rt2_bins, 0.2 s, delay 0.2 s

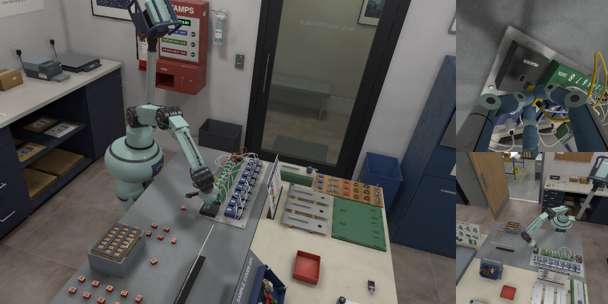R 517 -295 963, 2 49 -87, 2 87 49, 5, tips 0 -5 143, 13 3 145, -13 3 145. Base. Camera 877 -1496 2023, -21 82 -53, 95 29 8

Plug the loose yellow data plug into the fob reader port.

0 128 128 126 124 128 130 233 128 128 128 129 129 129 128 128 128 128 128 128
